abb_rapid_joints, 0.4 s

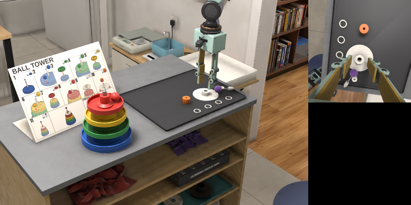R joints 7 40 127 3 13 -52, 634 -66 938, 1 1 -100, 68 -73 0, 56. Torso joints 228. Base. Camera 731 1785 1888, 6 -86 -50, -100 -8 1
MoveAbsJ [6.6,40.2,126.7,3.0,12.6,-52.5], vmax, fine, tool0;
g_MoveTo 56.1;
Set_torso [228.3];
Set_base [0.0,0.0,0.0];

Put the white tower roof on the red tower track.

MoveAbsJ [6.5,40.7,126.7,-0.4,12.6,-49.1], vmax, fine, tool0;
